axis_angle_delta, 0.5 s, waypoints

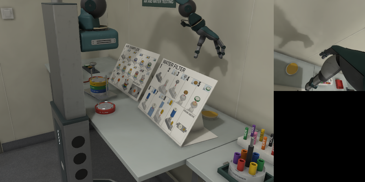R 496 -295 1166, -6 -11 -99, 90 -43 0, 96, tips 15 -12 123, 21 106 124, 4 102 125. Base. Camera -342 -1092 1412, 46 81 -36, 87 -50 0

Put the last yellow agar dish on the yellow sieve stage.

position: 0.0 0.0 0.0; gripper: 7.2; thumb: 0.0 0.0 0.1; index: -0.5 0.0 0.0; middle: 0.2 -5.9 -5.0
base: 0.0 0.0 0.0
